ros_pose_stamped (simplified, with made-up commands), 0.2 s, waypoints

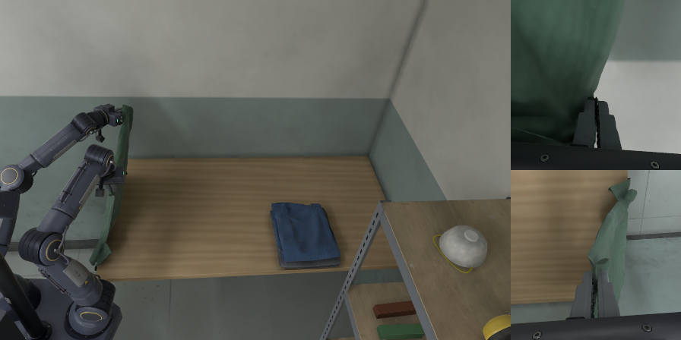R 387 -139 462, 28 10 -95, -33 95 0, 4. L 791 -10 493, 92 -27 -29, 29 96 0, 3. Base. Camera -546 -764 1603, 71 9 -70, 20 -98 8
right_pose: {position: {x: 0.3865, y: -0.1390, z: 0.4620}, orientation: {x: -0.163, y: 0.975, z: 0.026, w: 0.148}}
right_gripper: {position: 0.0038}
left_pose: {position: {x: 0.7910, y: -0.0102, z: 0.4933}, orientation: {x: 0.116, y: 0.794, z: -0.087, w: 0.590}}
left_gripper: {position: 0.0026}
base: {forward: 0.0000, left: 0.0000, turn_left: 0.000}

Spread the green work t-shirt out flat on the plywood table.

right_pose: {position: {x: 0.3854, y: -0.1347, z: 0.4615}, orientation: {x: -0.162, y: 0.975, z: 0.025, w: 0.148}}
right_gripper: {position: 0.0001}
left_pose: {position: {x: 0.7895, y: -0.0067, z: 0.4935}, orientation: {x: 0.116, y: 0.794, z: -0.087, w: 0.590}}
left_gripper: {position: 0.0000}
base: {forward: 0.0005, left: -0.0020, turn_left: 0.000}
